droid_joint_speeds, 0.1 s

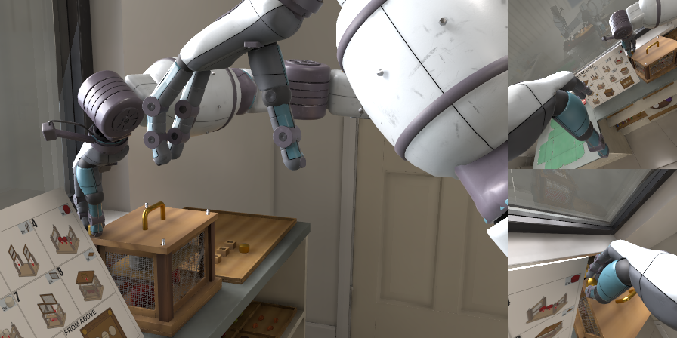R joints 123 -9 -92 57 64 -104 110, 838 225 191, -3 4 -100, 66 -75 -4, 17, tips 21 39 153, 34 76 154, 9 78 154. L joints 11 79 65 121 90 -103 19, 460 547 410, 0 1 -100, -100 2 0, 119, tips 21 14 152, 30 -130 154, 6 -130 154. Torso joints 428. Base. Camera 230 1171 543, 30 -93 -23, -95 -31 0

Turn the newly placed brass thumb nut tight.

[-0.03, -0.11, 0.07, -0.24, 0.04, -0.15, 0.23, 0.98, -0.007, -0.039, 0.011, 0.009, 0.026, 0.015, 0.002, 0.026, 0.017, 0.00, 0.01, 0.00, 0.01, 0.00, 0.00, 0.01, 0.00, 0.000, 0.000, 0.000, 0.000, 0.000, 0.000, 0.000, 0.000, 0.000, 0.001, 0.000, 0.000, 0.00]
